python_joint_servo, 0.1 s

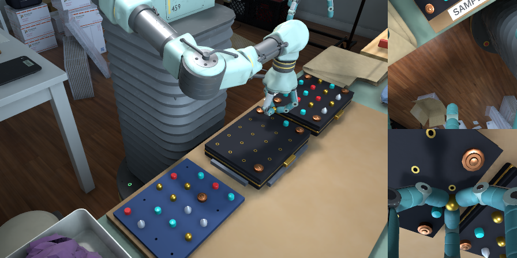R joints 72 8 -85 96 -145 115 137, 441 38 90, 0 0 -100, -1 100 0, 11, tips 0 -13 132, 11 6 132, -12 6 132. L joints 104 65 -80 131 -117 129 -67, 343 296 304, 0 0 -100, 0 -100 0, 142, tips 0 82 147, 71 -41 147, -71 -41 147. Torso joints 340. Base. Camera 796 -679 661, -53 55 -64, 72 70 1
right.servo_j([1.265, 0.145, -1.479, 1.672, -2.534, 2.009, 2.393])
right.gripper.move(0.011)
right.move_thumb(0.000, -0.013, 0.132)
right.move_index(0.011, 0.006, 0.132)
right.move_middle(-0.012, 0.006, 0.132)
left.servo_j([1.809, 1.135, -1.398, 2.291, -2.039, 2.244, -1.173])
left.gripper.move(0.142)
left.move_thumb(0.000, 0.082, 0.147)
left.move_index(0.071, -0.041, 0.147)
left.move_middle(-0.071, -0.041, 0.147)
torso.move(0.340)
base.move(0.000, 0.000, 0.000)

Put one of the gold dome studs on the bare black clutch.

right.servo_j([1.234, 0.143, -1.491, 1.651, -2.552, 1.982, 2.392])
right.gripper.move(0.000)
right.move_thumb(0.000, -0.009, 0.129)
right.move_index(0.005, 0.003, 0.128)
right.move_middle(-0.004, 0.003, 0.127)
